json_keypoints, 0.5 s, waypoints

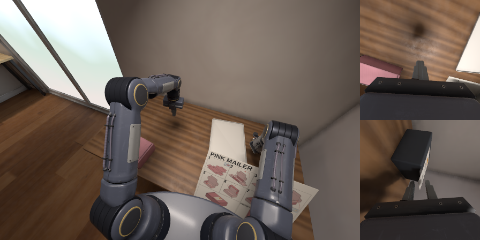R 622 -536 78, 50 -83 -24, 33 -7 94, 28. L 592 159 217, 0 0 -100, -1 -100 0, 0. Base. Head 11 49. Camera 51 14 805, 64 13 -76, 20 -98 0
{"right": {"points": [562.0, -436.2, 107.0, 614.3, -534.2, 55.6, 630.5, -537.5, 100.9]}, "left": {"points": [592.1, 159.4, 336.9, 592.0, 149.5, 216.9, 592.3, 169.5, 216.9]}, "base": [0.0, 0.0, 0.000], "head": [0.196, 0.856]}

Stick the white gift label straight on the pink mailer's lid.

{"right": {"points": [562.3, -433.8, 106.8, 618.6, -533.1, 68.7, 625.4, -534.6, 87.8]}, "left": {"points": [592.5, 160.0, 336.9, 592.1, 149.4, 217.0, 592.4, 169.5, 216.9]}, "base": [0.3, -0.8, 0.000], "head": [0.194, 0.856]}
